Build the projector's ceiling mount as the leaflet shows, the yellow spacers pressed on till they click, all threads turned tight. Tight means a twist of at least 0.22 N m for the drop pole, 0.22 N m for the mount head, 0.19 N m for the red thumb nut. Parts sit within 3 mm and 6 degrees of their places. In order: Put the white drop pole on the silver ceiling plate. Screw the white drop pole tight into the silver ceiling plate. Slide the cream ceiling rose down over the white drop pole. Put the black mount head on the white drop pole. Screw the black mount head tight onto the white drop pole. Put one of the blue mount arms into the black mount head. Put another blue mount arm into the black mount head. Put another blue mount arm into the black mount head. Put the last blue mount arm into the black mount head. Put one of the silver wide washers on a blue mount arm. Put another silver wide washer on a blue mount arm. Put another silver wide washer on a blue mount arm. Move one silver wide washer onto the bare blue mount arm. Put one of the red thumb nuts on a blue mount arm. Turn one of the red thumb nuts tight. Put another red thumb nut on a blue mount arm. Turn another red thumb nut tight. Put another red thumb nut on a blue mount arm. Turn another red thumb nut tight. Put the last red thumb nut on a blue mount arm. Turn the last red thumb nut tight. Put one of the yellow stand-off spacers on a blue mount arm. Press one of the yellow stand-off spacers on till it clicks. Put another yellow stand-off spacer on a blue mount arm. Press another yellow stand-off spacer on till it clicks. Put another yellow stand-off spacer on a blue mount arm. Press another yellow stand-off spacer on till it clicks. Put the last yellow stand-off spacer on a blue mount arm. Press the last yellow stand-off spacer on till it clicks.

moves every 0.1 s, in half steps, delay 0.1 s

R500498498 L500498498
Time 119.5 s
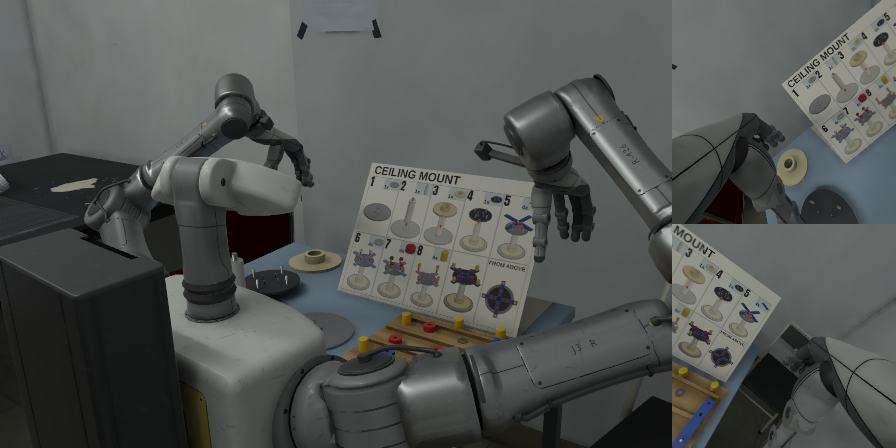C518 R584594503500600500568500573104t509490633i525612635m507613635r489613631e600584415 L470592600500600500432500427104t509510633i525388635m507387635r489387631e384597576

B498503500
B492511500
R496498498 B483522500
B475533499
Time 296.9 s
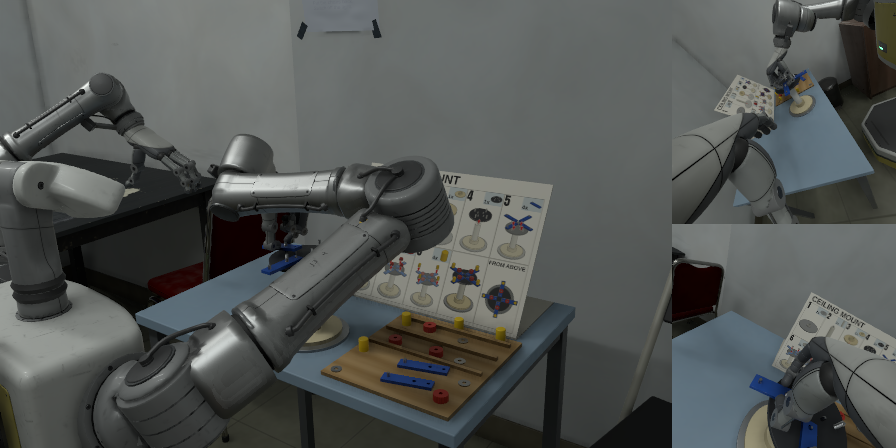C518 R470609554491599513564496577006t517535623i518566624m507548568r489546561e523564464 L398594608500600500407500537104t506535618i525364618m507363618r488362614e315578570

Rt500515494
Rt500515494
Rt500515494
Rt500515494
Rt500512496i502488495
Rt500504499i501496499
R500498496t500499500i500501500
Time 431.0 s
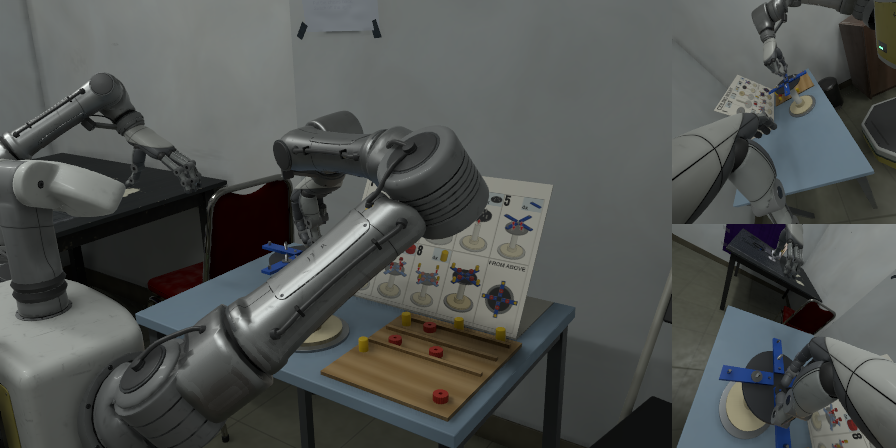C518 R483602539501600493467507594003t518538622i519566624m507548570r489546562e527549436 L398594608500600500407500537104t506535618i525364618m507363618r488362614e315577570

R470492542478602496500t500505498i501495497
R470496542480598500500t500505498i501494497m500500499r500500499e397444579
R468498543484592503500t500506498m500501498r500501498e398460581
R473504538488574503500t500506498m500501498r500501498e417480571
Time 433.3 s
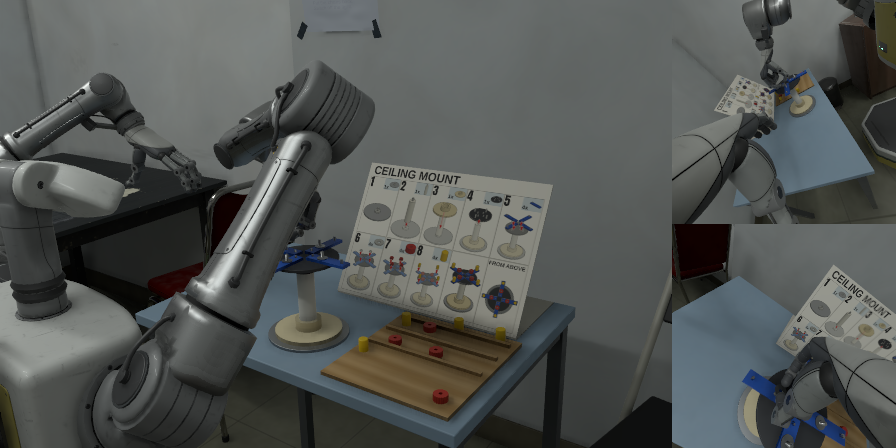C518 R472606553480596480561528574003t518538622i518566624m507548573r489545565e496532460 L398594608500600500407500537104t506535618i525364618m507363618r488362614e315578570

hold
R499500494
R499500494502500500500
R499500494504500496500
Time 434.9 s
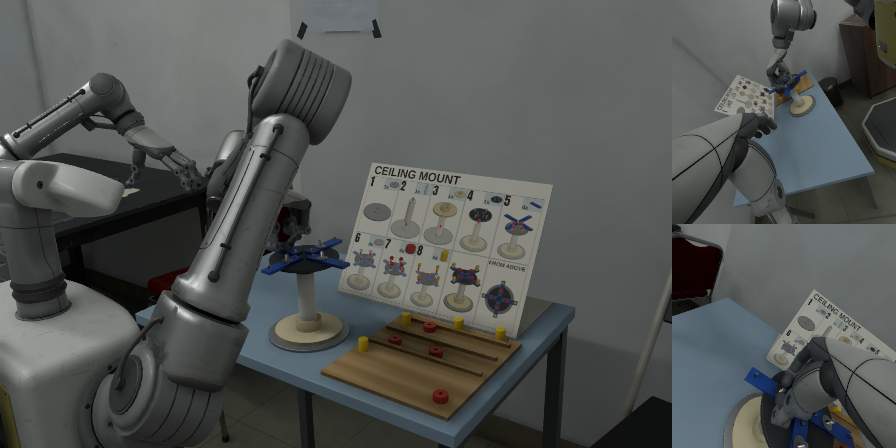C518 R472610552500600504563497577002t518538623i518566624m507548573r489545565e489524454 L398594608500600500407500537104t506535618i525364618m507363618r488362614e315578570

R500500496t499503499
Rt499503499
Rt499504498
R500498498t500502499i500498499
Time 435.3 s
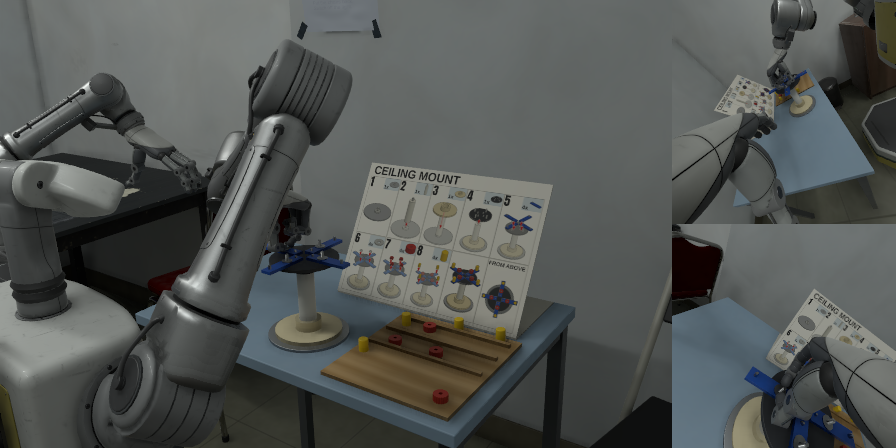C518 R472610552500600504563497577002t518538623i519565624m507548573r489545565e489525454 L398594608500600500407500537104t506535618i525364618m507363618r488362614e315578570

R500496498t500500501i499500500
Rt500499500i500501500
Rt500499500
Rt499496500i500503500m500500502r500500502
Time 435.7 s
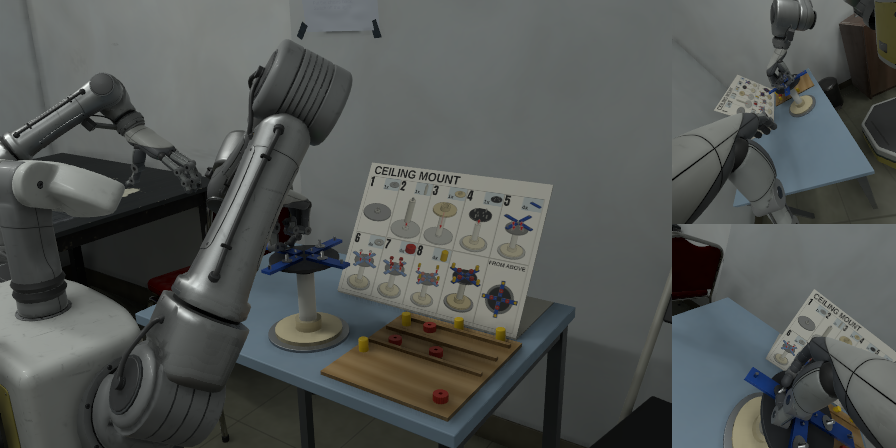C518 R472610553500600504563497577003t517538623i519566624m507548573r489545565e489525454 L398594608500600500407500537104t506535618i525364618m507363618r488362614e315578570

Rt499494500i499504500m500499504r500499504
Ri499503500m500499505r500499505
Rt500498499
Rm500500502r500500502
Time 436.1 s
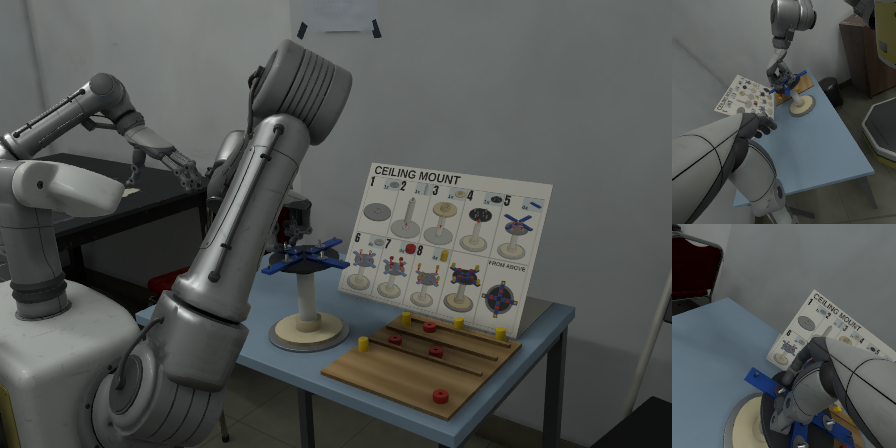C518 R472610553500600504563497577010t517532623i518570624m507547578r489544569e489525454 L398594608500600500407500537104t506535618i525364618m507363618r488362614e315578570

hold
Rm499500501r500500501
R500488496
R500470496
R500456496e491490487
R500454498e491490489
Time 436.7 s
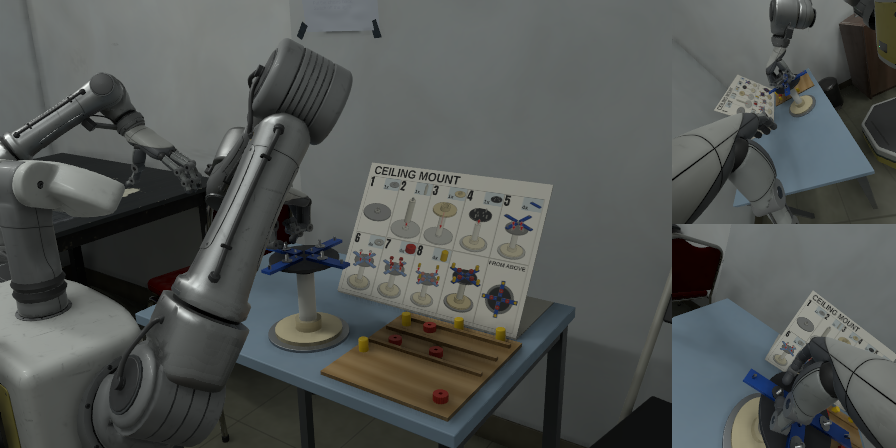C518 R472607552500600504563497577010t517532622i518570624m506547580r489544571e489524452 L398594608500600500407500537104t506535618i525364618m507363618r488362614e315578570

R498464498e495494493
Re498498500
hold
R500498496
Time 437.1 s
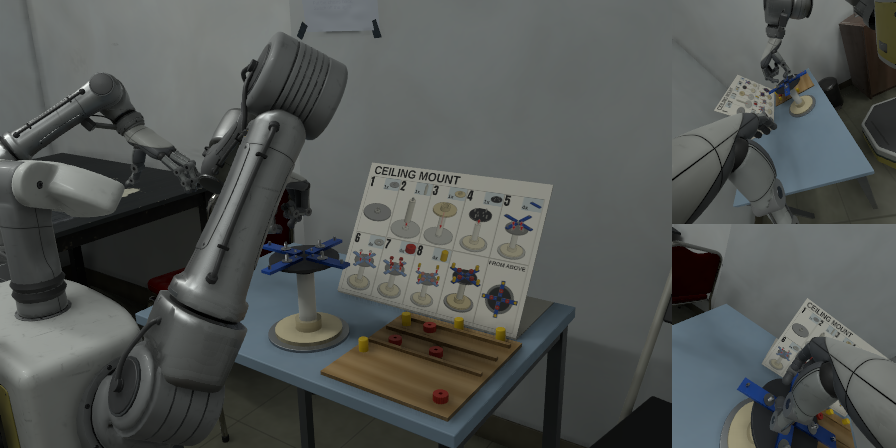C518 R472600552500600504563497577010t517532622i518570624m506547580r489544571e488522450 L398594608500600500407500537104t506535618i525364618m507363618r488362614e315578570

hold
Rt500499501i500501501
Rt498492507i498510508
Rt495478513i498526512
Rt494465510i499531508
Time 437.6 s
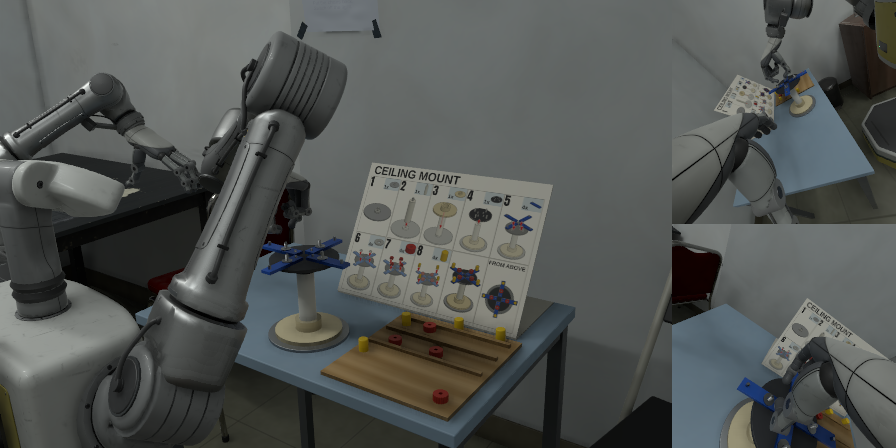C518 R472600552500600504563497577014t516530625i517574628m506547580r489544571e488522450 L398594608500600500407500537104t506535618i525364618m507363618r488362614e315578570

Rt495469503i501525502
Ri501516498
Rt499491498
hold
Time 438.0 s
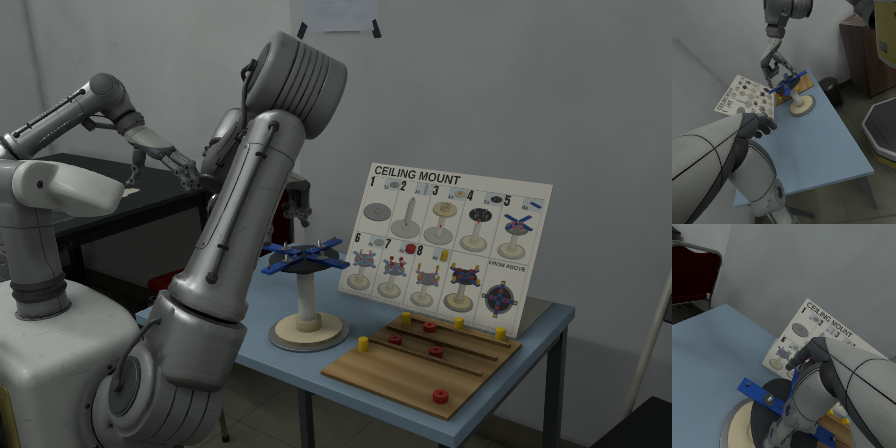C518 R472600552500600504563497577068t509494634i517610635m506547580r489544571e488522450 L398594608500600500407500537104t506535618i525364618m507363618r488362614e315578570

hold
R513496485500496500500t501505501i500497501
R527492468500492500500t501509501i499493501
R549492444500486500500t502511500i500491500
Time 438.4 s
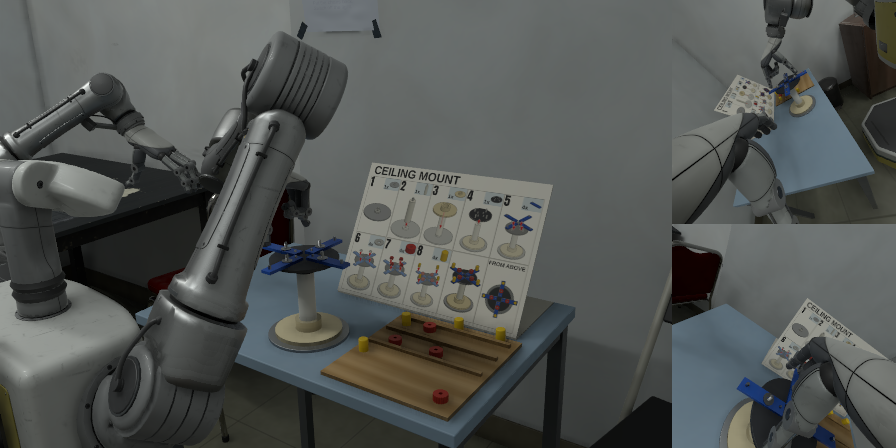C518 R473600552500600504562497578071t509491633i517609635m506547580r489544571e489522449 L398594608500600500407500537104t506535618i525364618m507363618r488362614e315578570

R563496427500478500500t502510500i500491500e567512418
R576500414500470502500t502509500i500491499e581524399
R582504407498464500500t502510500i500491500e588538387
R583512405498458500500t502510500i500490500e588552385
